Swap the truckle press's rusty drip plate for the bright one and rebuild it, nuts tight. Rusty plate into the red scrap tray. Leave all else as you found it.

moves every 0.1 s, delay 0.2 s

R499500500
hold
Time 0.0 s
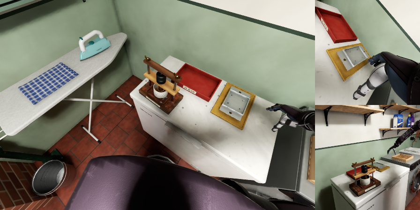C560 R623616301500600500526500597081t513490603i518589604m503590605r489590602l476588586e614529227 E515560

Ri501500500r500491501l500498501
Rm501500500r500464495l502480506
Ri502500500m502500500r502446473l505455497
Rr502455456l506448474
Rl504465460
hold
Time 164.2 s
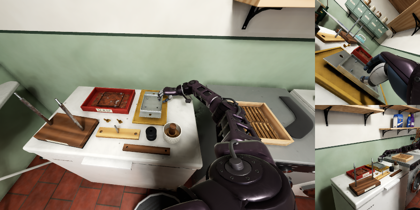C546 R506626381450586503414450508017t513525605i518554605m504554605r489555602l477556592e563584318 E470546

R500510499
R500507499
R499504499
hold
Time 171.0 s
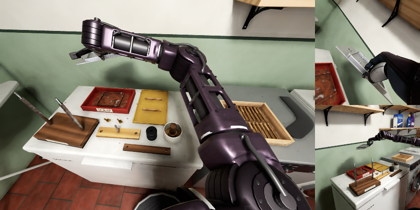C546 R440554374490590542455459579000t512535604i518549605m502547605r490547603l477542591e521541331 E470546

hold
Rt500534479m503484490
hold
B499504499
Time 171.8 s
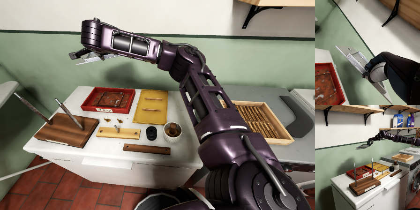C547 R439554373490590541456459580000t513535604i518549605m503547605r490547603l477542591e519541330 E470546

B493546486
B492552484
B491558483
B491563482
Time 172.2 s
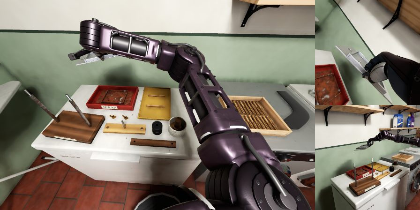C546 R439554373491590542455458579000t513535604i518548605m503547605r490547603l477542591e518541328 E470546

B490567480
B490570479
B489573478
B490574478
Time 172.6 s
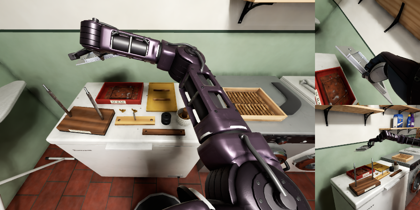C546 R439554373491590542455458579000t513535604i518548605m503547605r490547603l477542591e520541330 E470546

B490574478
B490572479
B490570479
B490567480
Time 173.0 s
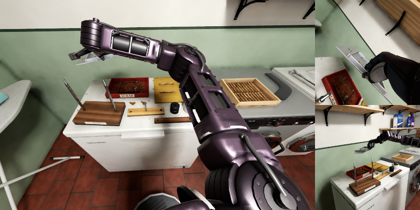C546 R439554374491590542455458579000t513535604i518548605m503547605r490547603l477542591e520541331 E470546

B490563482
B491558483
B492552485
B494545486
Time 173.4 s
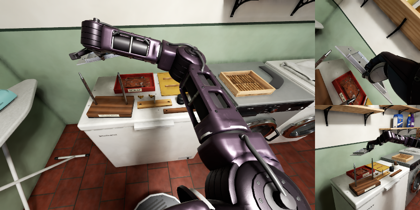C546 R440554374491590542455458579000t513535604i518548605m503547605r490547603l477542591e519541329 E470546

B494537489
B496529491
B497521494
Rt501534479i498473484r500492496 B498512496
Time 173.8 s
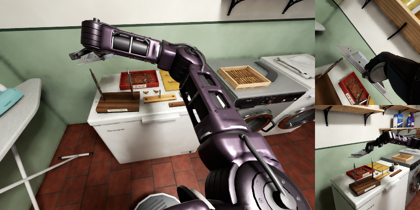C546 R440554374491590542455458579000t513535604i518548605m503547605r490547603l477542591e521541331 E470546

hold
hold
hold
hold
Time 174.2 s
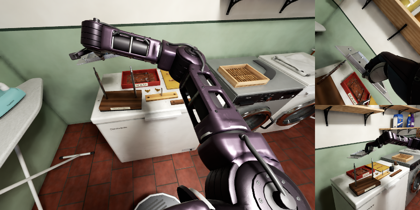C546 R440554374491590542455458579000t513535604i518548605m503547605r489547603l477542591e521541331 E470546

hold
R498508497e503500500
R500518499e504501501
R501523500e504501501
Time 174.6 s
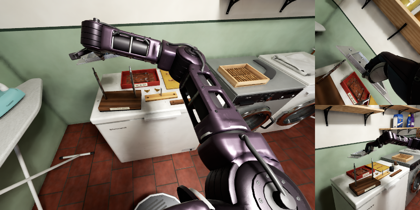C546 R440554374491590542455458579000t513535604i518548605m503547605r489546602l477542591e520541330 E470546

R500520500e503500501
R500512498e502498500
R500503498
hold
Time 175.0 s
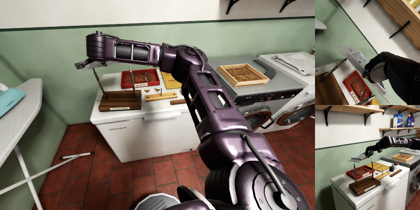C546 R440563374491590542455458579000t513535604i518548605m503547605r489546602l477542591e522541331 E470546

hold
hold
R499498498501501500500
hold
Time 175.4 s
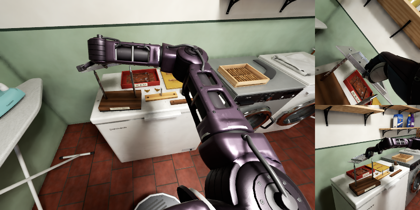C546 R440564374491590542455458579000t513535604i518548605m503547605r489546602l477542591e522540331 E470546

hold
hold
R500501498501506502500e495497499
R499504499500512504500e489495498
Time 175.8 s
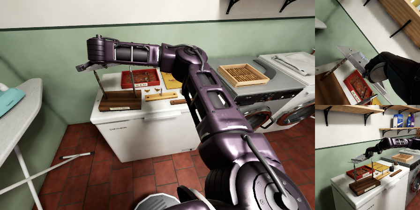C546 R440564374492590542456459580000t513535604i518548605m503547605r489546602l477542591e522540331 E470546

R497506499500516505500e484492496
R497505499500514505500e484492496
R499502499500509503500e489494497
hold
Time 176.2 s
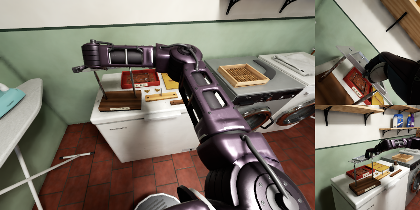C546 R439567375494590542471458586000t513535604i518548605m503546605r489546602l477542591e518539330 E470546

hold
hold
hold
R499502497501500501500e500499500
